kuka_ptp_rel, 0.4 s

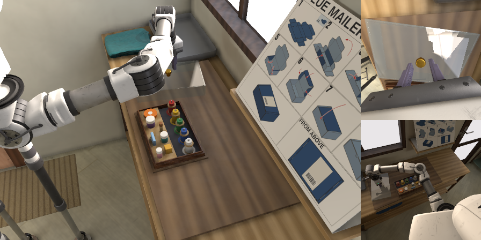R joints -13 101 -97 78 -78 85 -28, 609 474 100, -1 0 -100, 88 48 0, 41. Torso joints 603. Base. Camera 700 -580 877, -3 70 -71, 100 2 -3

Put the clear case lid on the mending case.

PTP_REL {A1 -0.09, A2 -1.12, A3 -0.92, A4 0.11, A5 -0.90, A6 -1.16, A7 0.12}
